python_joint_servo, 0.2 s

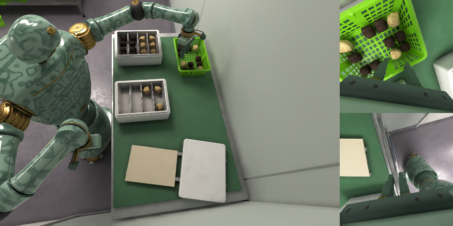R joints 122 51 -82 122 -115 127 88, 427 -205 158, 1 0 -100, -87 -50 -1, 14. L joints 113 64 -86 68 137 -118 36, 578 482 111, 10 -15 -98, -18 -97 13, 43. Torso joints 203. Base. Camera 720 -266 921, -8 41 -91, 92 38 9
right.servo_j([2.123, 0.892, -1.433, 2.122, -2.007, 2.218, 1.538])
right.gripper.move(0.014)
left.servo_j([1.978, 1.111, -1.506, 1.193, 2.395, -2.052, 0.621])
left.gripper.move(0.043)
torso.move(0.203)
base.move(0.000, 0.000, 0.000)

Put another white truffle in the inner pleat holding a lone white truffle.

right.servo_j([2.122, 0.893, -1.434, 2.121, -2.007, 2.218, 1.536])
left.servo_j([1.970, 1.105, -1.501, 1.178, 2.381, -2.043, 0.598])
